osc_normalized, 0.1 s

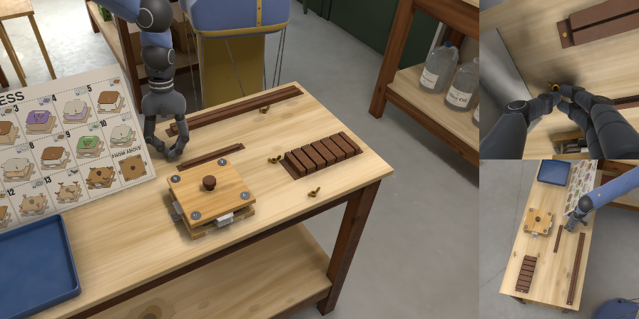R 759 -336 886, 20 -4 -98, 5 100 -3, 0, tips 0 -8 176, 15 9 178, -15 7 177. Base. Camera 1572 -300 1626, -70 14 -70, 20 98 0

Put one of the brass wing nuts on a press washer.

[0.002, 0.002, 0.003, 0.000, 0.000, 0.000, 1.00, 0.000, 0.000, 0.000, 0.000, 0.000, 0.000, 0.000, 0.000, 0.000, 0.000, 0.000, 0.000]
